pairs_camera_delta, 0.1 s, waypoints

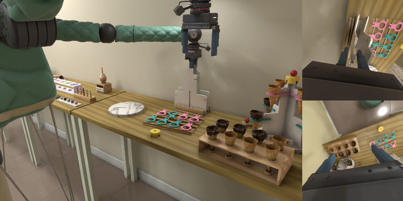R 164 -171 798, 4 94 33, -67 -22 71, 110. L 248 -176 1367, 5 94 34, -64 29 -71, 27. Base. Camera 555, -4 -94 -33

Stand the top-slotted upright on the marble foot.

R: position x=+1 y=+0 z=+0 rotation rx=+0.0 ry=+0.0 rz=-0.1 | L: position x=+0 y=+0 z=+0 rotation rx=-0.4 ry=+0.1 rz=-0.2 grip=-27 | base forward=+0 left=+1 turn_left=+0.0
